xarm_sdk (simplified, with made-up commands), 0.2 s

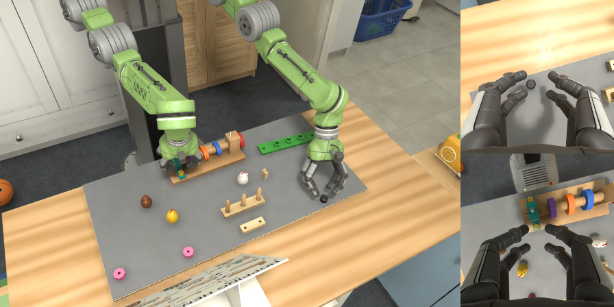R 505 -86 118, -31 7 -95, 20 98 1, 25, tips 18 -21 146, 18 20 147, -18 20 147, -18 -20 147. L 719 247 67, 44 -15 -89, -29 -96 1, 33, tips 18 25 147, 18 -25 147, -18 -25 147, -18 24 147. Base. Camera 1131 -249 869, -59 30 -75, 43 90 2
right.set_servo_cartesian([505.4, -86.0, 118.0, 179.6, -18.3, 168.8])
right.set_gripper_position(166)
right.move_thumb(18.4, -20.5, 146.4)
right.move_index(18.4, 20.2, 146.8)
right.move_middle(-18.4, 20.3, 146.7)
right.move_ring(-18.4, -20.4, 146.7)
left.set_servo_cartesian([718.9, 247.3, 67.0, 179.2, -27.5, -16.7])
left.set_gripper_position(225)
left.move_thumb(18.4, 24.6, 146.7)
left.move_index(18.4, -24.8, 146.7)
left.move_middle(-18.4, -24.6, 146.5)
left.move_ring(-18.4, 24.5, 146.7)
base.move(0.0, 0.0, 0.0)

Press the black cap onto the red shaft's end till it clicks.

right.set_servo_cartesian([505.6, -86.2, 117.8, 179.6, -18.3, 168.8])
right.set_gripper_position(170)
right.move_thumb(18.4, -21.1, 146.4)
right.move_index(18.4, 20.5, 146.7)
right.move_middle(-18.4, 19.9, 146.8)
right.move_ring(-18.4, -20.0, 146.8)
left.set_servo_cartesian([733.9, 255.7, 54.1, 179.7, -29.6, -7.8])
left.set_gripper_position(227)
left.move_index(18.4, -24.7, 146.7)
left.move_middle(-18.4, -24.7, 146.5)
left.move_ring(-18.4, 24.5, 146.6)
